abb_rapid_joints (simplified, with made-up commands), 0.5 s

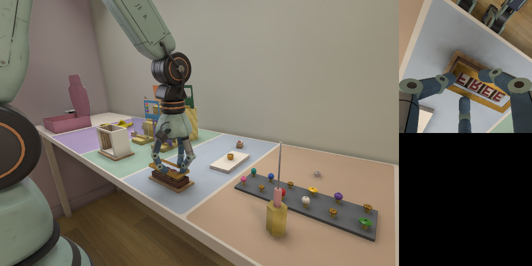R joints 7 0 136 7 34 -104, 287 -27 60, -1 5 -100, 0 100 5, 41, tips 0 -25 146, 27 14 147, -26 14 147. Torso joints 156. Base. Camera -43 -415 301, 71 64 -29, 65 -76 -6
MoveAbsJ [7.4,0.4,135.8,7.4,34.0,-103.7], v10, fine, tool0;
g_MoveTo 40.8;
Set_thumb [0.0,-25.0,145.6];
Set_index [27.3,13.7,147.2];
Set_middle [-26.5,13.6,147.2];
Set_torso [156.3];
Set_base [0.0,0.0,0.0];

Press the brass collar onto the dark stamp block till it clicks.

MoveAbsJ [8.5,-1.9,140.4,12.9,26.4,-109.5], v50, fine, tool0;
g_MoveTo 26.0;
Set_thumb [0.0,-13.1,140.8];
Set_index [6.8,3.7,138.5];
Set_middle [-6.1,3.6,138.6];
